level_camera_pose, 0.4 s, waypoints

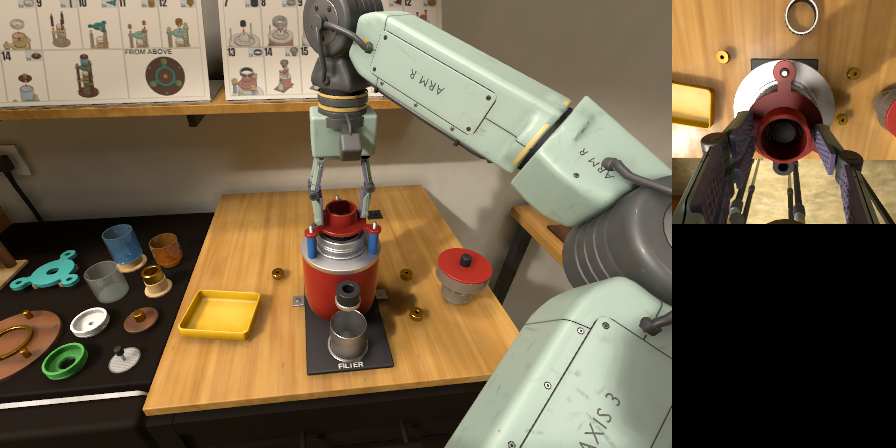R 8 269 428, 0 100 0, 99 0 11, 58. Base. Head -1 35. Camera 475, 0 57 82, 100 0 0
R502567357500600500599500511058 B500500500 E500500

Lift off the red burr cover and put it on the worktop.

R502567357500600500599500511041
